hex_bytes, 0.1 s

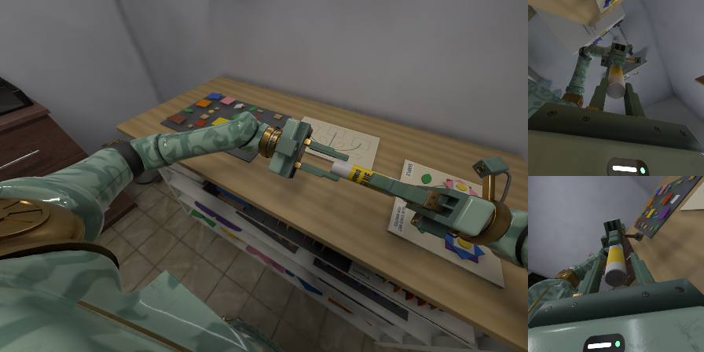R 194 241 199, -85 0 53, 38 70 61, 50. L 137 241 234, 85 0 -52, 37 -71 60, 29. Base. Head 32 49. Camera 414, 0 75 66, 100 0 0

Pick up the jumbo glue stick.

809804802800800800E98800800800800800800FFF800800800800800
